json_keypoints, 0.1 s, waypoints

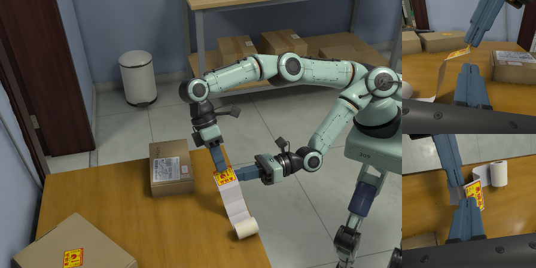R 472 -410 132, 15 45 -88, 63 64 44, 0. L 443 -377 88, 76 -65 0, -64 -75 -17, 0. Camera 1183 48 875, -65 -47 -60, -55 83 -6
{"right": {"points": [453.3, -464.0, 237.2, 465.3, -416.4, 127.2, 478.2, -403.4, 136.2]}, "left": {"points": [351.8, -298.8, 87.8, 436.4, -384.5, 86.4, 449.3, -369.5, 89.9]}}

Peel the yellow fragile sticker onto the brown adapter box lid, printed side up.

{"right": {"points": [431.8, -483.6, 220.1, 462.9, -417.9, 124.1, 474.4, -407.7, 136.9]}, "left": {"points": [349.4, -302.4, 92.7, 434.0, -388.1, 90.9, 446.8, -373.1, 94.3]}}
